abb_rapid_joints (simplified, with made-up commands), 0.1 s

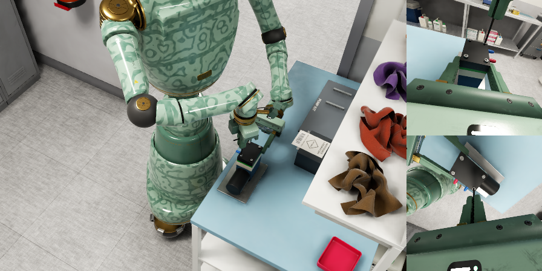R joints 74 21 -84 95 108 -110 -148, 438 -57 184, 0 1 -100, 97 -23 0, 3. L joints 10 25 -37 94 100 -35 116, 425 18 102, 42 -87 -26, -90 -43 0, 56. Torso joints 433. Base. Camera 1093 -662 1296, -52 36 -77, 56 83 1
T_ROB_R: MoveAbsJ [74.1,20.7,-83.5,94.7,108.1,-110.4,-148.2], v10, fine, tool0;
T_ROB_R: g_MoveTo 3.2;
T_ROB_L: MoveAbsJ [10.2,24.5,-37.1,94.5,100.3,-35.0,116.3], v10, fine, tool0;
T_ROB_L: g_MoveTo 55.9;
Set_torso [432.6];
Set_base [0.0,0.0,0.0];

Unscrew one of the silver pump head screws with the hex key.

T_ROB_R: MoveAbsJ [75.3,20.8,-83.7,95.1,109.5,-110.8,-145.6], v50, fine, tool0;
T_ROB_R: g_MoveTo 0.0;
T_ROB_L: MoveAbsJ [10.1,24.5,-37.0,94.5,100.3,-34.7,116.1], v20, fine, tool0;
T_ROB_L: g_MoveTo 45.7;
Set_base [0.0,0.1,0.0];
